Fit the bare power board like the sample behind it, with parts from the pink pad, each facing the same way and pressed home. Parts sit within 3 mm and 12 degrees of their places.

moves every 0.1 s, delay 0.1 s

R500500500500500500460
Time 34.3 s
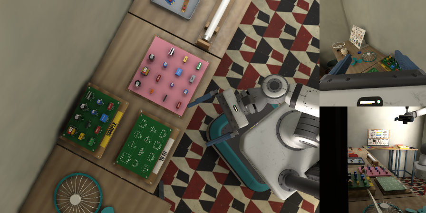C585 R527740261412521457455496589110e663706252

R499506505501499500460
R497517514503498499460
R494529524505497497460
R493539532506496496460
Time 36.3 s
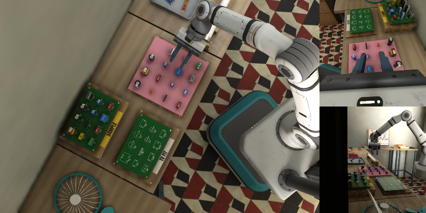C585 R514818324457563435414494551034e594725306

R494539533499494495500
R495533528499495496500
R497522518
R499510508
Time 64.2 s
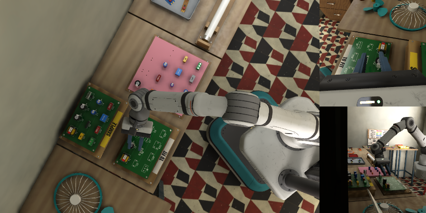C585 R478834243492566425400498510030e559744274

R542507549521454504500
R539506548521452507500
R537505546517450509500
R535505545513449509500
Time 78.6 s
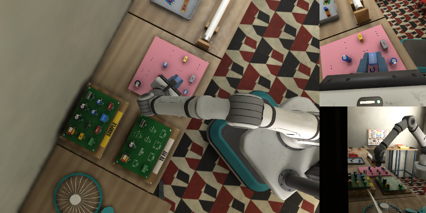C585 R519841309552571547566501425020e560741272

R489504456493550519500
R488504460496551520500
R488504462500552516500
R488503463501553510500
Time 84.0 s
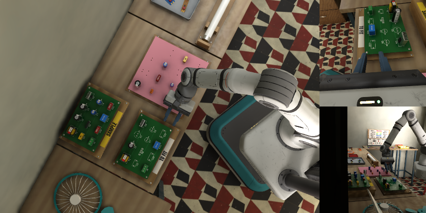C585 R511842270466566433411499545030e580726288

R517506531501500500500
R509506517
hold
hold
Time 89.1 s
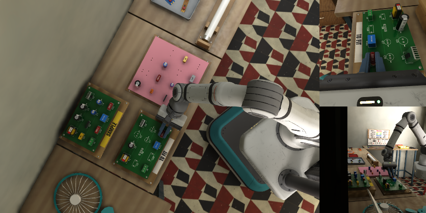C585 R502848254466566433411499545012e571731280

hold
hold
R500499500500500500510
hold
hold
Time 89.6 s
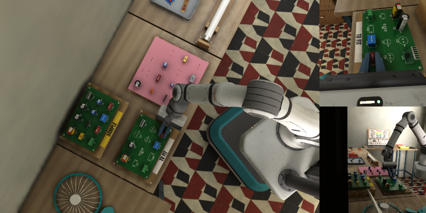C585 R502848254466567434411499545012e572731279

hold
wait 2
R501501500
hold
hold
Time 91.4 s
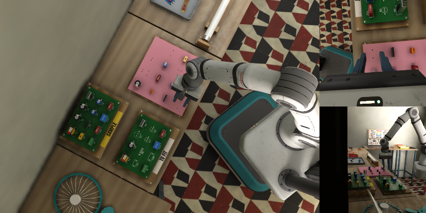C585 R521840290478588459411499545034e589719286

R514505525506500497500
R507506513
R503503505
hold
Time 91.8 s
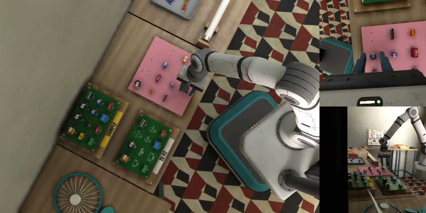C585 R526841299481592465411499545034e592719288

hold
R500510499
R499519499
R499523499
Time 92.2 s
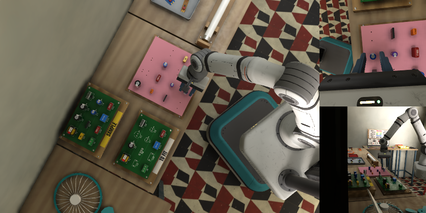C585 R526844299481592465410499545034e591719289

R499518500
R501510500
hold
hold
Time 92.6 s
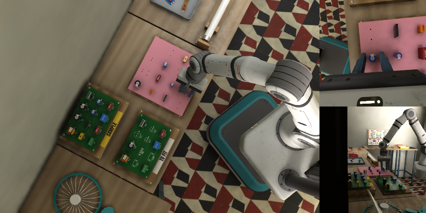C585 R526850299482592465411499545034e586723291

R500500500500500500466
hold
hold
hold
hold
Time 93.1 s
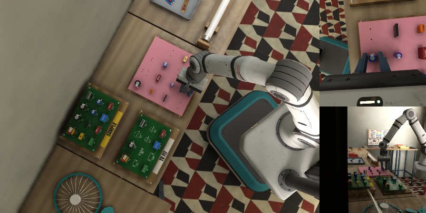C585 R526850299482592465411499545022e586723291

hold
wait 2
R500494500
R499488499500498500500
R495482492500489500500
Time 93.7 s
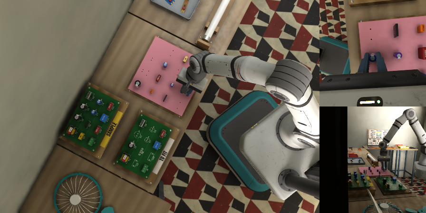C585 R526850299482592465411499545017e587722291

R489481484500478500500
R484487477500466499500
R482494474500457499500
R483498475500452500500
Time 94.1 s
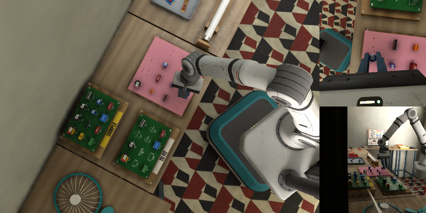C585 R522843293492592461402499518017e585722287

R485499478500451500500
R487499481500451500500
R488499483500451499500
R488499485500451499500
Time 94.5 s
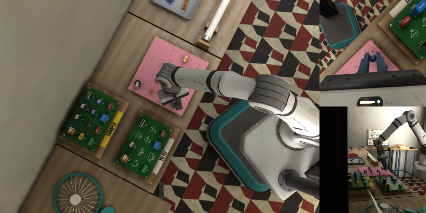C585 R516842284519592466413499451017e574729282

R488498486500450500500
R487499487500450500500
R487499487500451500500
R485499487500451500500
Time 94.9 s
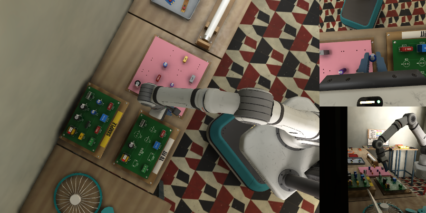C585 R511842278537592486466500406017e566736273

R483498486500451500500
R482498484500451500500
R479499483500451500500
R476498480500451500500
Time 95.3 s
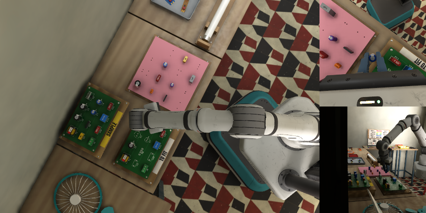C585 R504841272537592513534500406017e562739263

R473499477500453500500
R477503479500462500500
R484508484500474500500
R491508492500487501500
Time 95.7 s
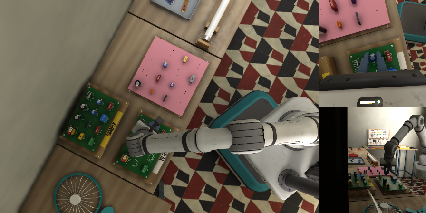C585 R495841263522592533583499445017e561740253

R497505497
hold
R501500500500500500500
R500500500
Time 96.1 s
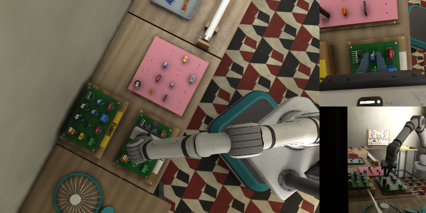C585 R493844261518592535589500455017e561741251

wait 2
R501502499
R502504498
R502506498
R501505499
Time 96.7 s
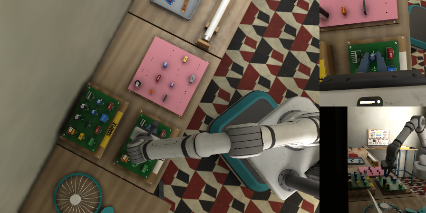C585 R493845260518592535589500455017e561741250

R500505500
R500506500
R501509501
R501511501
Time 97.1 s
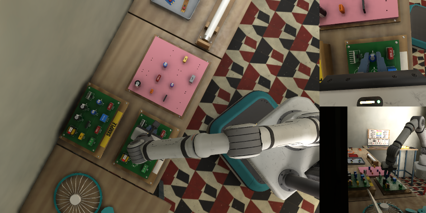C585 R493847260517592535589500455017e560742250

R501513502
R501515502
R502516502
R502515502
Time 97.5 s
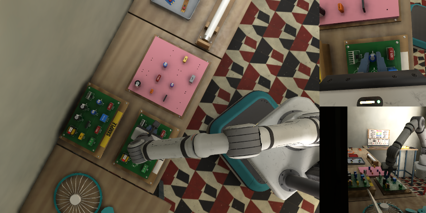C585 R493848260517592535589500455017e559743250

R501510501
R501505500
R500502500
R500499500
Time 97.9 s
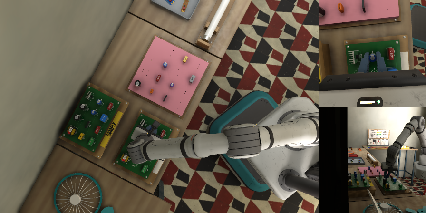C585 R493848260518592535589500455017e560743250

R500498499
hold
hold
R500499499500500500510
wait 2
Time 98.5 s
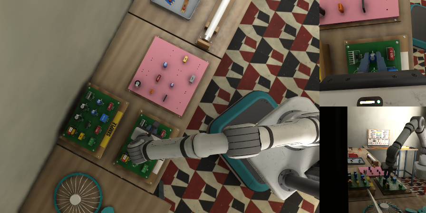C585 R493848260518592535589500455017e560742250

hold
hold
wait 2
R500488502
R499475506
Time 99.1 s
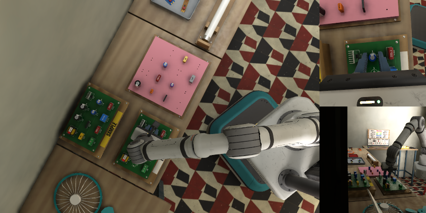C585 R493848260518592535589500455027e560742250

R495467519502500499500
R490470534505500497515
R486482547508500495500
R485494553510500494500
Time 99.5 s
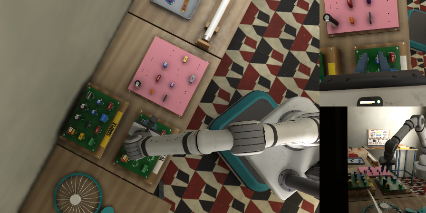C585 R492838265518591537589500455027e562740253

R484502556512500494500
R483503556513499494500
R484503556512499494500
R485503553510500494500
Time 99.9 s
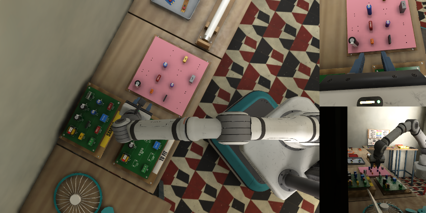C585 R484836289526582551590500455042e554750260

R488507544508500496500
R491510531505499498500
R495508516
R498503505501500500500
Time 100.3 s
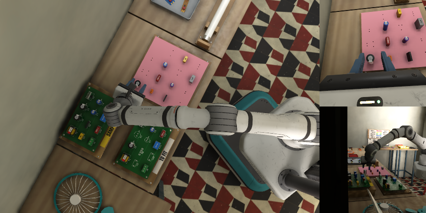C585 R478838307531574560590499456042e548762267

hold
hold
hold
hold
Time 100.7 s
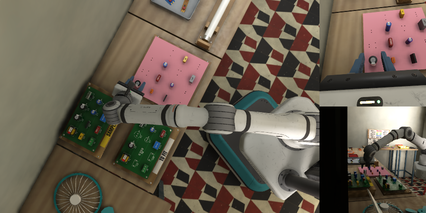C585 R478839308531573561590499456042e547763267

R500510500
R499519500
R499523500
R500518500
R501510500
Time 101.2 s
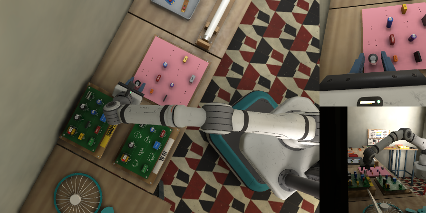C585 R477844308531573561590499456042e546767267

R500504500
hold
R500500500500500500460
hold
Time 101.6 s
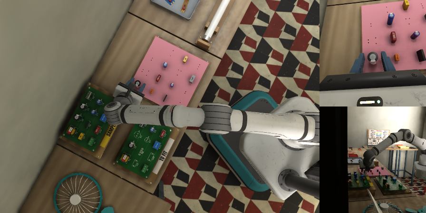C585 R477848308531573561590499456042e545768267

hold
hold
hold
hold
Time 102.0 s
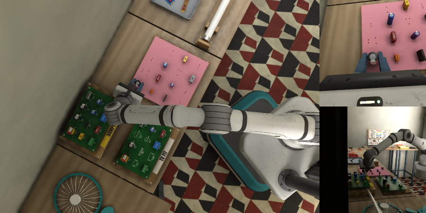C585 R478848309531573561590499456025e545768267

hold
hold
R500494500
R500487499
R501476494500504500500
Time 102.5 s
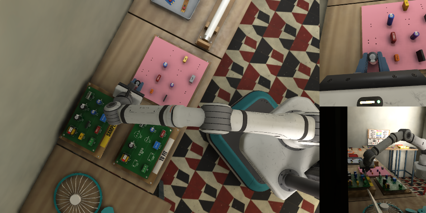C585 R477847309531573561590499456023e545768267

R503471487500512500500
R504476477498527503500
R506486468495542505500
R505494465493549508500
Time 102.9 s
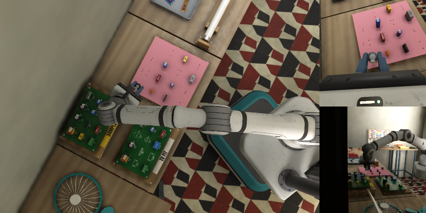C585 R479837302543576550575501434023e545769267

R503497465493550511500
R502498468495550514500
R500499470497551515500
R499498473499552513500
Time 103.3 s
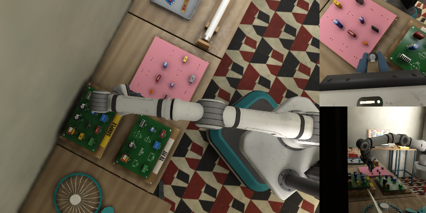C585 R480835288550586509516501401023e542779271

R498497473500553510500
R498497474500553504500
R498496474498553499500
R498496474494552495500
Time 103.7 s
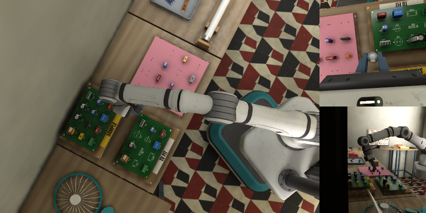C585 R480834277535591477445500416023e548763276

R498495474490551494500
R497494472487551494500
R495494471485551496500
R494495470485550499500
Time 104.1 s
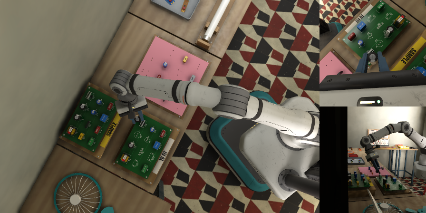C585 R478832266514582445404499474023e554753279

R493498472488549501500
R494506475492542501500
R496516479496532501500
R498525486499518501500
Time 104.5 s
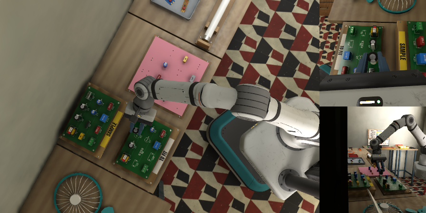C585 R476832256479573435405500531023e564738278

R500527493
R501520498
R501509500
hold
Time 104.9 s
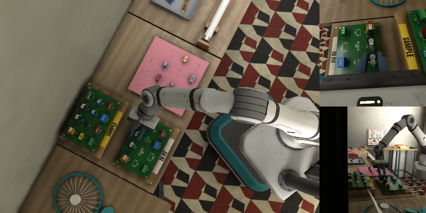C585 R476842253468573439411499545023e564738275

R500500500
hold
hold
R501502499
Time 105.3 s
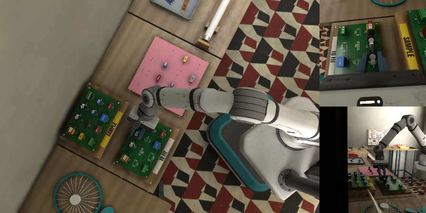C585 R476842253469573439411499545023e564738275

R501505499
R500507500
R500507500
R500509499
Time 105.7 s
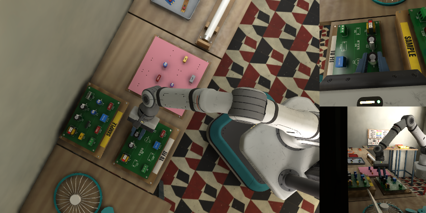C585 R476844252469573439411499545023e563739275

R499512498
R498513497500500499500
R498515496
R498516496
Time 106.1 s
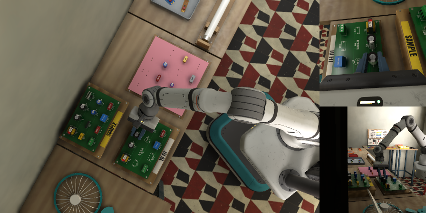C585 R476845252469572439411500545023e562740276

R498515496
R499511497
R500506499
R500503499
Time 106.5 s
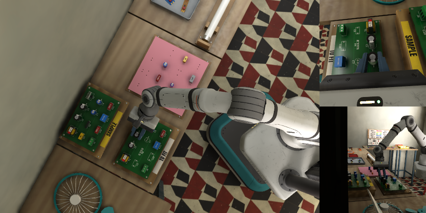C585 R476845252469572439411500545023e562740276

R500501500
R500500500
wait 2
R500500500501500500510
hold
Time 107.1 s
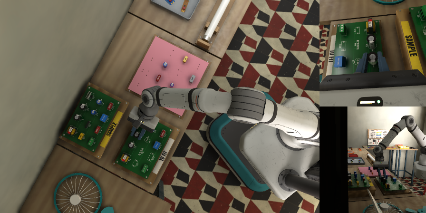C585 R476845252469573439411500545023e562740276

R500499500500500500500
hold
hold
R501500500
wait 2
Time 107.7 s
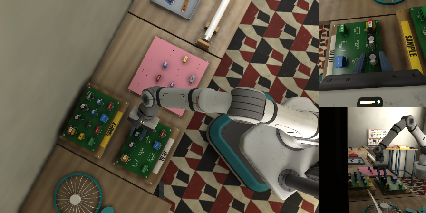C585 R476845252469573439411500545033e562740276

hold
R501488504
R504478511
R511479528
R518490543499500501500
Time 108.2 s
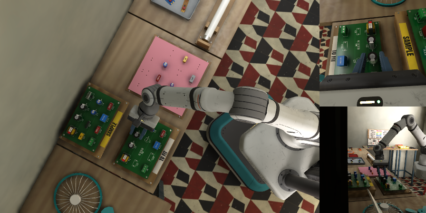C585 R476840254469573439411500545033e565737276

R521497552498500501500
R522500553497500501500
R522501553497500501500
R521501553497499501500
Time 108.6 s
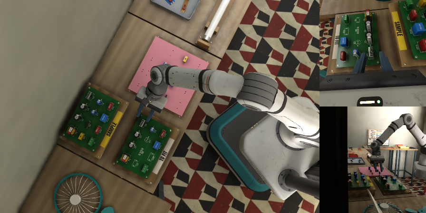C585 R484838274468571437411499545033e569735286

R521500553497499502500
R521500553497500502500
R522500553498500501500
R522500553498500501500
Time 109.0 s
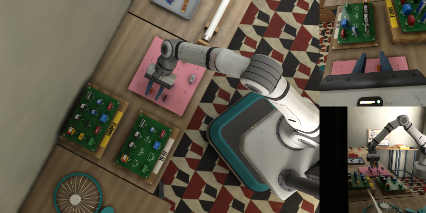C585 R492838296466567434411499545033e573737299

R521500553498500501500
R520501551498500501500
R517505542
R512509530
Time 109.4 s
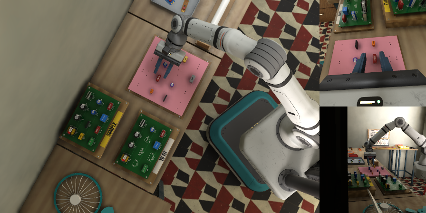C585 R500838318465564432411499545033e577742312

R507507516
R502503506500500500500
hold
hold
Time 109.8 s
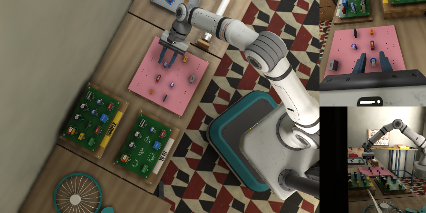C585 R503840326465564431411499545033e578745317

hold
R501510499
R500519499
R500523500
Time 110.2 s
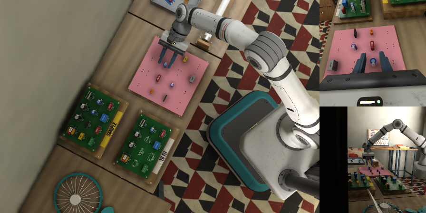C585 R503841326465564432411499545033e578746317

R500518500
R501510500
R500503500
hold
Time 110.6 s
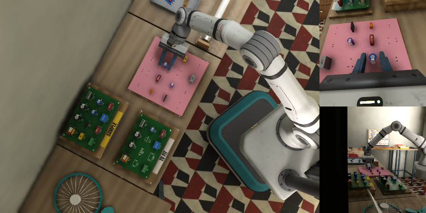C585 R503849326465564431411499545033e576750319

R500500500500500500467
hold
hold
hold
hold
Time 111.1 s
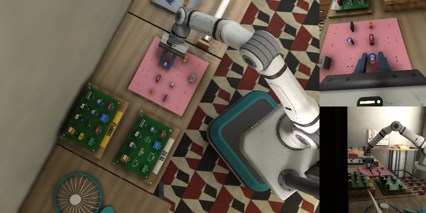C585 R503849326465564431411499545024e575750319

hold
hold
hold
R500494500
R500486498
